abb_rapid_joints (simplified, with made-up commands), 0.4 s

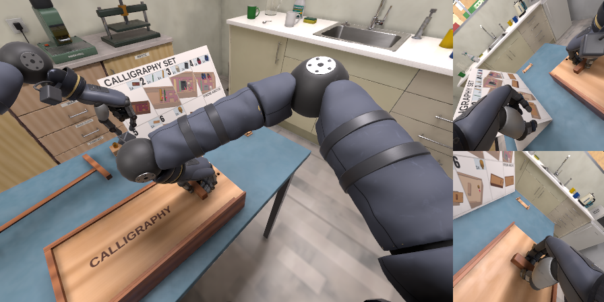R joints 101 2 -105 103 81 -106 152, 443 9 88, -1 1 -100, 60 -80 -1, 13, tips 16 33 124, 20 62 126, 3 61 126, -14 59 121, -29 56 109. L joints 88 45 -74 82 105 -72 -31, 600 180 184, 0 0 -100, -40 92 0, 9, tips 15 -30 124, 15 -63 125, 6 -44 74, -10 -41 66, -22 -39 59. Torso joints 609. Base. Head -11 45. Camera 130 -15 523, 69 -13 -71, -19 -98 0
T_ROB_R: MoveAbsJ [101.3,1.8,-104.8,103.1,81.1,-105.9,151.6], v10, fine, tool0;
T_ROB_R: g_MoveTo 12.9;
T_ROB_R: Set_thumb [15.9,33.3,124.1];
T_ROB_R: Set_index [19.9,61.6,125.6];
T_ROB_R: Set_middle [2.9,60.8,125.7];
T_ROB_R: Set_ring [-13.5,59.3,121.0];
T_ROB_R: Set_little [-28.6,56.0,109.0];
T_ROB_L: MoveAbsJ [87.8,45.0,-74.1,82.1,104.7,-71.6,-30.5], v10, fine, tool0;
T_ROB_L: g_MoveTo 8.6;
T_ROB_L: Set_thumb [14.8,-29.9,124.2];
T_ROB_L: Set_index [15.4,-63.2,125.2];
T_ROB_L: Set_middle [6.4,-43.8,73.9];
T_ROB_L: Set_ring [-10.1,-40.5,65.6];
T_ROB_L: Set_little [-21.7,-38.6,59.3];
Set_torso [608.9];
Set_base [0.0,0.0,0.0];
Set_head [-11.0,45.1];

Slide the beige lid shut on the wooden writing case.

T_ROB_R: MoveAbsJ [101.3,1.8,-104.8,103.1,81.2,-105.9,151.7], v10, fine, tool0;
T_ROB_R: g_MoveTo 28.5;
T_ROB_R: Set_thumb [15.9,22.4,124.1];
T_ROB_R: Set_index [19.3,71.5,125.6];
T_ROB_R: Set_middle [2.6,70.4,125.5];
T_ROB_R: Set_ring [-13.4,68.8,121.0];
T_ROB_R: Set_little [-27.9,69.1,108.9];
T_ROB_L: g_MoveTo 8.9;
T_ROB_L: Set_thumb [14.6,-29.3,123.9];
T_ROB_L: Set_index [15.4,-63.0,125.1];
T_ROB_L: Set_middle [6.3,-43.9,74.1];
T_ROB_L: Set_ring [-10.2,-40.5,65.4];
T_ROB_L: Set_little [-21.4,-38.6,59.3];
Set_head [-10.9,45.1];
